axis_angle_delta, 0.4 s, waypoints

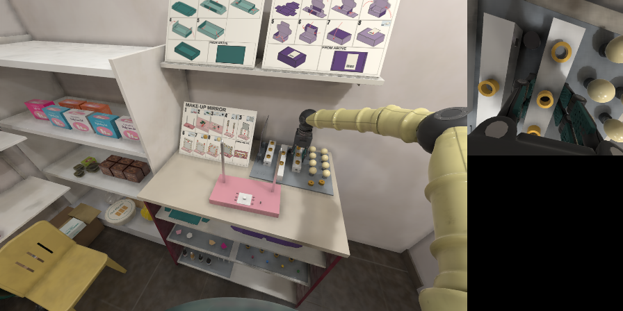R 930 -307 41, 0 0 -100, -26 -97 0, 39. Base. Camera 137 4 676, 78 4 -63, 5 -100 0

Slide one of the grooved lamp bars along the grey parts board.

position: -4.6 1.3 0.5; rotation: -0.29 -0.43 0.85 0.7; gripper: 3.0
base: 0.0 0.0 0.0
